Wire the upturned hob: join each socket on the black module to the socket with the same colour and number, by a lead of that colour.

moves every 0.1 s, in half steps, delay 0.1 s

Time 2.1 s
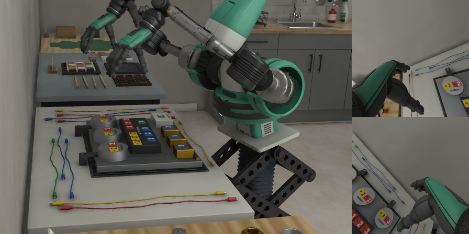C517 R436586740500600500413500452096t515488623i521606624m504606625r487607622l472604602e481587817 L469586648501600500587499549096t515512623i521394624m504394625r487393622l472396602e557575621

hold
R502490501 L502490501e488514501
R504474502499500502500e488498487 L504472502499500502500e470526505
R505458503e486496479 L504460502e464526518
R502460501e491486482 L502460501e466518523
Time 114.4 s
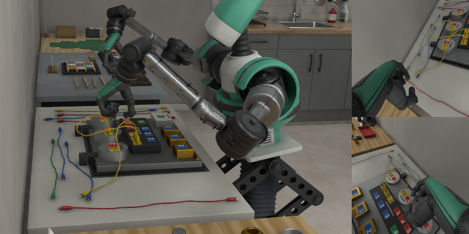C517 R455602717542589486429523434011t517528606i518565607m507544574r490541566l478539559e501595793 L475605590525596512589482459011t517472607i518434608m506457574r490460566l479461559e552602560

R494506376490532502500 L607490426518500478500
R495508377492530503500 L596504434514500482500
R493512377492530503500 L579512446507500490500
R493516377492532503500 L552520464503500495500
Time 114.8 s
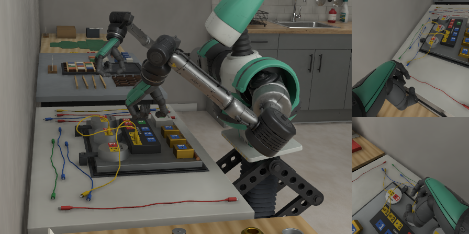C517 R454603690536589472415518450011t517528606i518565607m507544574r490541566l478539559e490596782 L497603576537590522587475456011t517472607i518434608m506457574r490460566l479461559e571598556

R493522377493532505500 L529520479
R494526380493532505500 L511514492
R494532380493530505500e458500416
R493538382495530506500e463500409
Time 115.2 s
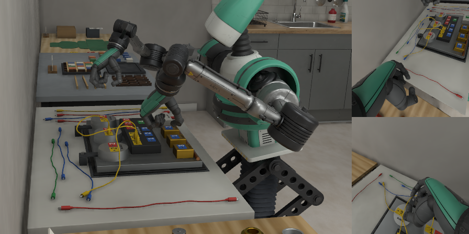C517 R452608664525588460406514470011t517528606i518565607m507544574r490541566l478539559e480597765 L503606572538590522586474456011t517472607i518434608m506457574r490460566l479461559e577596556

R492544384495532506500e468504403
R494554389495532506500
R493566394495532506500
R493576400495532506500
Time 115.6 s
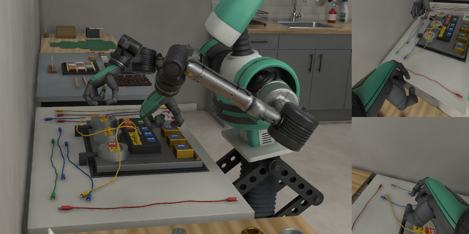C517 R451618639512587453401509491011t517528606i518565607m507544574r490541566l478539559e474599744 L503606572538590522586474456011t517472607i518434608m506457574r490460566l479461559e577596556

R492586409496532507500
R494598423496532507500e507532411
R495608435498532508500e514538420
R496614451498530508500e520546429
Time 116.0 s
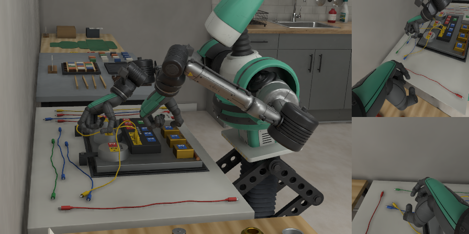C517 R449636620497586449401504513011t517528606i518565607m507544574r490541566l478539559e476606724 L503606572538590522586474456011t517472607i518434608m506457574r490460566l479461559e577596556

R496616464499526506500e524550443
R497608480499518506500e524546461 L502500501
R497592492498512504500e519540476
R498564499
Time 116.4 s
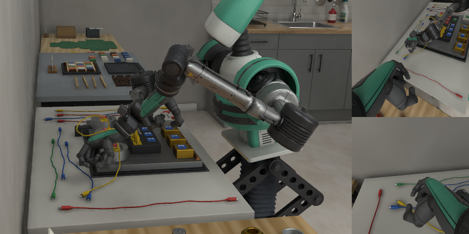C517 R449658613485585449404500529011t517528606i518565607m507544574r490541566l478539559e481615715 L503606572538590522586474456011t517472607i518434608m506457574r490460566l479461559e578595556

R499542502
R499518502
R499508502
hold
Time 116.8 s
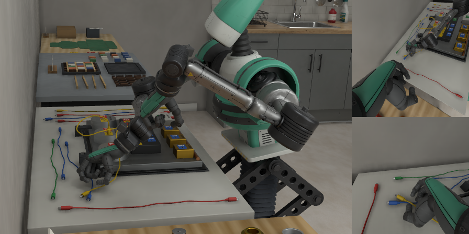C517 R449666613484585449405500530011t517528606i518565607m507544574r490541566l478539559e482618715 L503606572538590522586474456011t517472607i518434608m506457574r490460566l479461559e577596556

hold
R500500500502502501500
R498502499502504501500
R497504496500508500500
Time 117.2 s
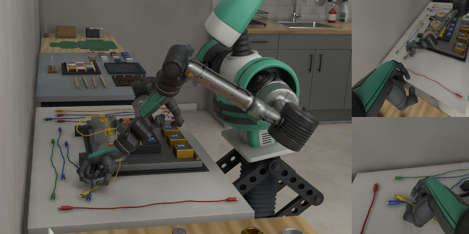C517 R448666613483585450405500531011t517528606i518565607m507544574r490541566l478539559e482618714 L503606572538590522586474456011t517472607i518434608m506457574r490460566l479461559e577596556

R496506494500510500500
R496506496500510500500
R496504496500510500500
R496504496500510500500
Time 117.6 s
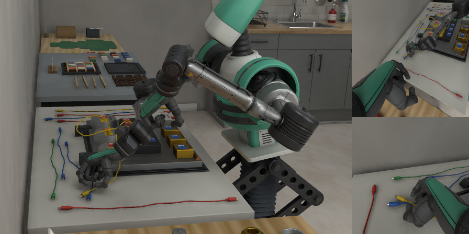C517 R447668612480585451408500538011t517528606i518565607m507544574r490541566l478539559e484619710 L503606572538590522586474456011t517472607i518434608m506457574r490460566l479461559e577596556

R496506494500510500500
R496506494500510500500
R496506496500510500500
R496506496500508500500
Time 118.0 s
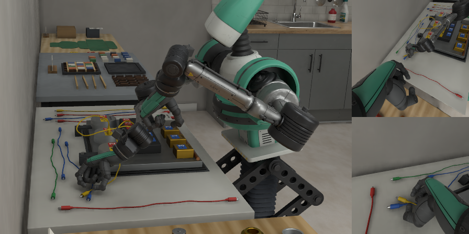C517 R446669610476585453411500545011t517528606i518565607m507544574r490541566l478539559e486619706 L503606572538590522586474456011t517472607i518434608m506457574r490460566l479461559e577596556

R497508496
R500508500
R499510502
R499510502
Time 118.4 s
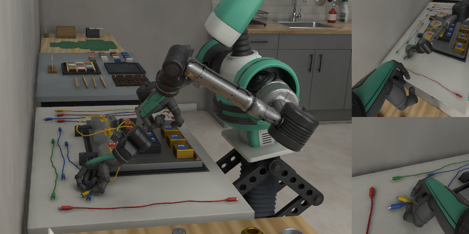C517 R446671610475585453411500546011t517528606i518565607m507544574r490541566l478539559e487620705 L503606572538590522586474456011t517472607i518434608m506457574r490460566l479461559e577596556

R500510500
R500510500
R500500500
R500498500r500499500
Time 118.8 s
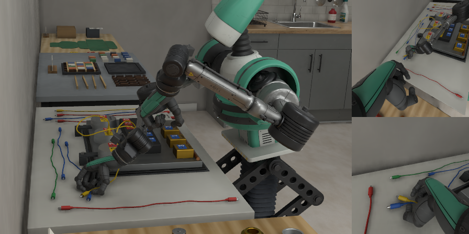C517 R446672610475585453411500546011t517529606i518565607m507544574r490541566l478539559e487621705 L503606573538590522586474456011t517472607i518434608m506457574r490460566l479461559e577596556

hold
hold
hold
hold
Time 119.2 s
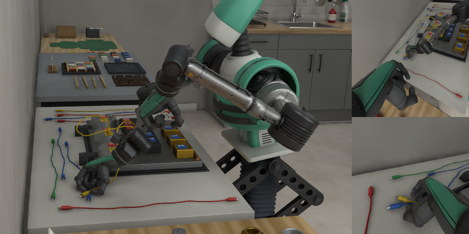C517 R445672610475585453411500546011t517528606i518565607m507544574r490540566l478539559e487621705 L503606572538590522586474456011t517472607i518434608m506457574r490460566l479461559e577596556

R498496495
R495490488
R494490486
R495496488
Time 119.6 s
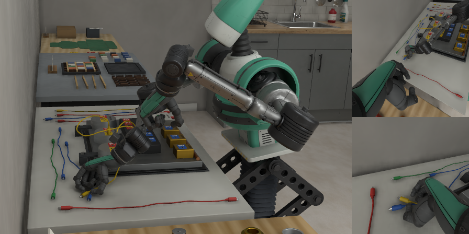C517 R445671608475585453411500546011t517528606i518565607m507544574r490540566l478539559e488620703 L503606572538590522586474456011t517472607i518434608m506457574r490460566l479461559e577596556

R496504494
R496510498t500503500i500498500
R500508500t500505500i500495500
hold
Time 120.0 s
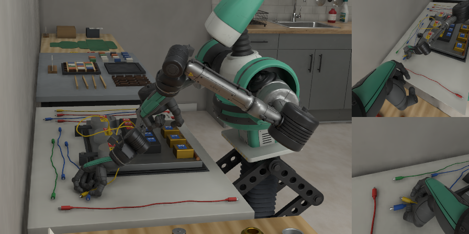C517 R444672607475585453411500546008t517531606i518564608m507544574r490540566l478539559e488620702 L503606572538590522586474456011t517472607i518434608m506457574r490460566l479461559e577596556

Rt500503500i500495500
Ri501495500
Rt500502500i501495500
Rt500502500i501495500
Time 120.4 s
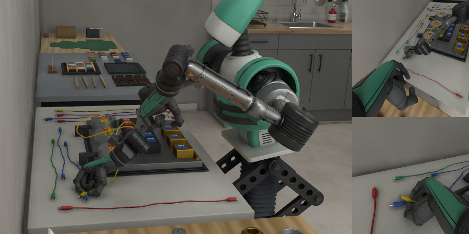C517 R444672607475585453411500546002t518533606i519558608m507544574r490540566l478539559e488620702 L503606572538590522586474456011t517472607i518434608m506457574r490460566l479461559e577596556

Rt500503500i500501500
Rt500504500
Rt500501499i500497499
Rt500504497i501493497m500500498r500501498l501500498
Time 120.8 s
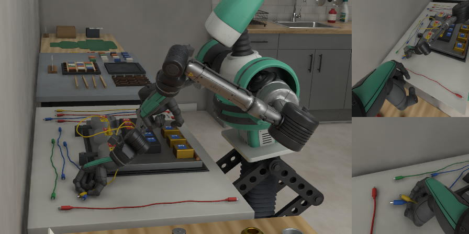C517 R444672607475585453411500546001t518535607i519558608m507544574r490540566l478539559e488620702 L503606572538590522586474456011t517472607i518434608m506457574r490460566l479461559e577596556

Rt501507495i502490495m500500497r500500497
Ri502492496m500500497l501501497
Rt500504498i500496498m500500497r500500497
Rt500502500i500498500m500500497r500500497l500500498
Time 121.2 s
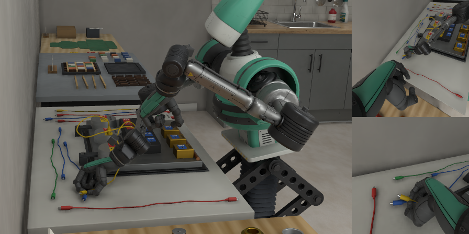C517 R444672607475585453411500546000t518536605i520554606m507544571r490540563l479540556e488620702 L503606572538590522586474456011t517472607i518434608m506457574r490460566l479461559e577596556

Rm500500497r500500497l500500498
Ri500497499m500500497r500500497l500500498
Rt500503499m500500497l500501498
hold
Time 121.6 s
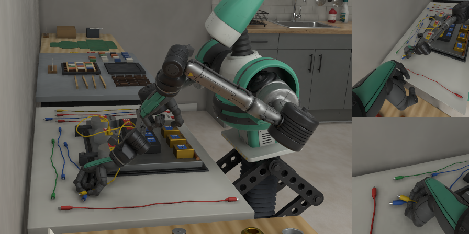C517 R444672607475585453411500546000t518536606i519554607m507544567r490540560l479540554e488620702 L503606572538590522586474456011t517472607i518434608m506457574r490460566l479461559e577596556

Rm500501498r500501498l500501499
Rr500501499
Rt500501499i500500499m500500501r500501501l500500501
Rt500496500i499506500m500499505r500498503
Rt500493501i499511501m499498507r500499506l501497504
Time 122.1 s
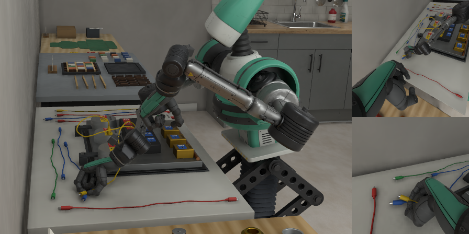C517 R444672607475585453411500546000t518536606i519554607m507545566r490541559l478541553e488620702 L503606572538590522586474456011t517472607i518434608m506457574r490460566l479461559e577596556

Rt500492502i499511501m499499506l501498504
Rt500494501m500500505
Rt499496500i499502500m500500502r499501504l500500502
Rm500500502l500500502
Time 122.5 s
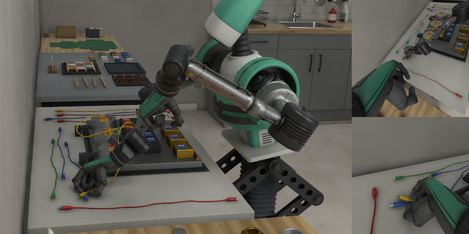C517 R444672607475585453411500546011t518528607i518566608m506543573r490540564l479539557e488620702 L503606572538590522586474456011t517472607i518434608m506457574r490460566l479461559e577596556

hold
R497494496r500501502
R496488494
R496490491500500500500t500501500
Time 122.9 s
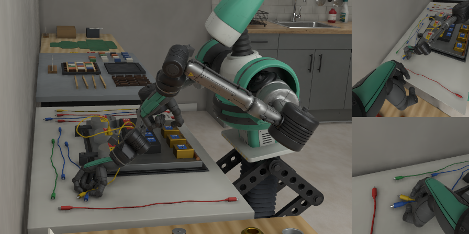C517 R444671607475585454411500546012t517527606i517566608m506543574r490540567l479539559e489620701 L503606572538590522586474456011t517472607i518434608m506457574r490460566l479461559e577596556

R494496490r500500499
R495504493
R499510497
hold
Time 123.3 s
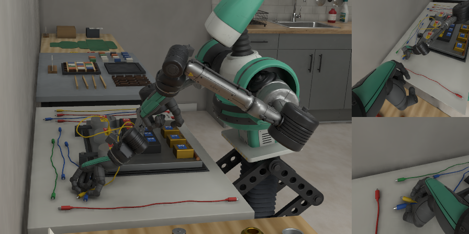C517 R443671605475585454411500546011t517528606i517566608m506543575r490541567l479539559e490620699 L503606572538590522586474456011t517472607i518434608m506457574r490460566l479461559e577596556

R500504500
hold
Rt501505500i501495500
hold
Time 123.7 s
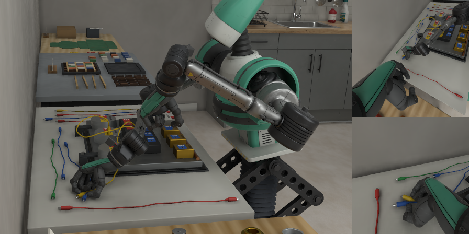C517 R443672605475585454411500546011t517528606i517565608m506543575r490541567l479539559e490620699 L503606572538590522586474456011t517472607i518434608m506457574r490460566l479461559e577596556

Rt500504500i501495500
hold
Rt500500499i500497498m500501499r500500499
Rt500504498i501494497m500500497r500500497l500501498
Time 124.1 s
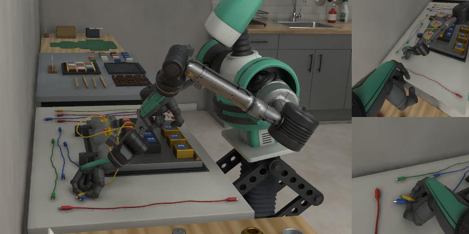C517 R443672605475585454411500546005t518532606i518561608m506543575r490541566l479539559e490620699 L503606572538590522586474456011t517472607i518434608m506457574r490460566l479461559e577596556

Rt500507496i501491495l501500497
Ri501492497m500500497r500500497l501501497
Rt501507497m500500497r500500497l501501498
Rt501505499m500500497l501500498
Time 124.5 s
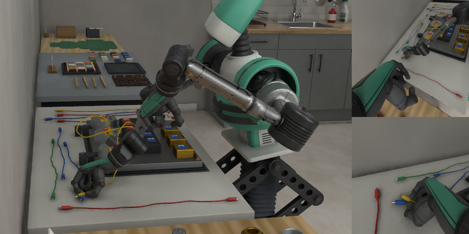C517 R443672605475585454411500546000t518535604i519557606m506543571r490541563l479539556e490620699 L503606572538590522586474456011t517472607i518434608m506457574r490460566l479461559e577596556

Rt500502500i500497500m500500497r500500497l500500498
Rm500500497l500500498
Rt500502500m500500497r500500497l500500498
Ri500497500l500501498
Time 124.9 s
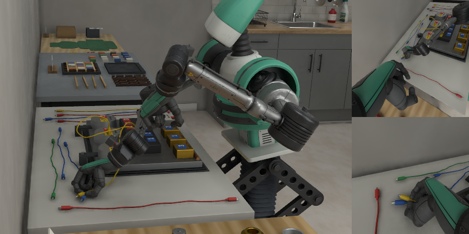C517 R443672605475585454411500546000t518536605i519555607m506543567r490540560l479540554e490620699 L503606572538590522586474456011t517472607i518434608m506457574r490460566l479461559e577596556

Rm500501498r500501498
hold
Rt500499500i500501499m500500502r500500501l500500502
Rt499495501i499507500m500498504l500499504
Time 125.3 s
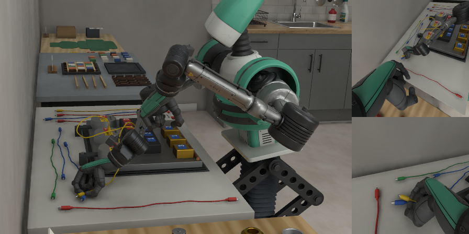C517 R443672605475585454411500546000t518536605i519555608m506544565r490541558l479541552e490620699 L503606572538590522586474456011t517472607i518434608m506457574r490460566l479461559e577596556

Rt500492502i499510500m500501506r500499506l500499506
R500500500t500492503i499510501m500500504
Rt499494501i499505500l501499504
Rm500500504r500500503l500500502
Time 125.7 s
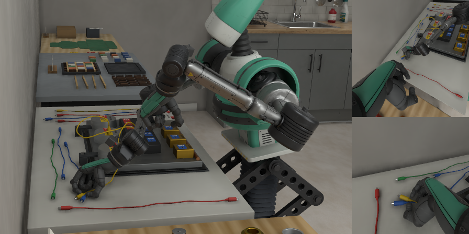C517 R443672605475585454411500546010t518529607i518565608m506544571r490540564l478540558e490620699 L503606572538590522586474456011t517472607i518434608m506457574r490460566l479461559e577596556

Rr500500503
R502496501r500500503
R502482505l501500500
R504470511t500501500r500501502
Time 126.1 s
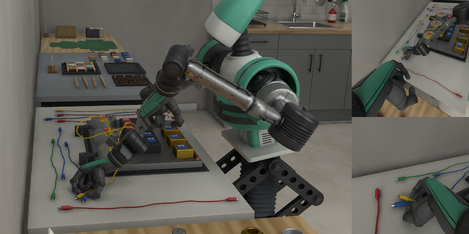C517 R443671605475585454411500546013t517527607i517566607m506544574r490540567l478539560e489620700 L503606572538590522586474456011t517472607i518434608m506457574r490460566l479461559e577596556

R511474519r500501500
R512486524r500500499
R508494515498500499500
hold
